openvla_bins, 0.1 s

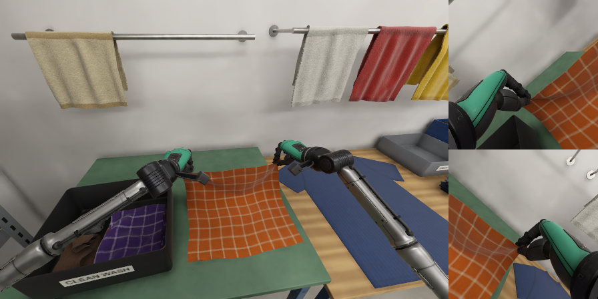R 196 44 655, -18 50 85, -34 -84 43, 0, tips 14 41 125, 25 49 125, 7 52 126, -11 43 56, -22 42 51. L -122 69 613, 3 48 87, -8 87 -48, 0, tips 15 -39 125, 24 -46 124, 8 -49 127, -10 -43 56, -22 -42 51. Base. Head -9 31. Camera 1434, 0 -84 -55

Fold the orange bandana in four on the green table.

128 129 127 128 128 128 0 128 128 128 128 128 128 128 128 128 128 128 128 128 128 128 128 129 127 128 128 128 0 128 128 128 128 128 128 128 128 128 128 128 128 128 128 128 128 128 128 128 128
